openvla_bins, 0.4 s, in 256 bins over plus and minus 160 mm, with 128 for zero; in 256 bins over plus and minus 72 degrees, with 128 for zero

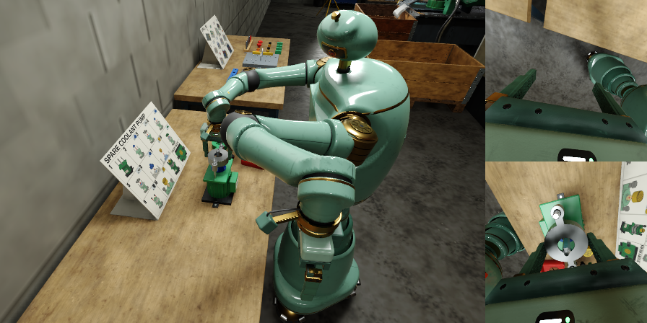R -91 -25 1078, -2 78 63, -99 -12 11, 78. L 118 194 550, -1 78 63, 10 -62 78, 110. Base. Camera 853, 2 -78 -63

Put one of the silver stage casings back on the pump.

128 149 145 128 128 128 157 128 128 128 128 128 128 255 128 128 128
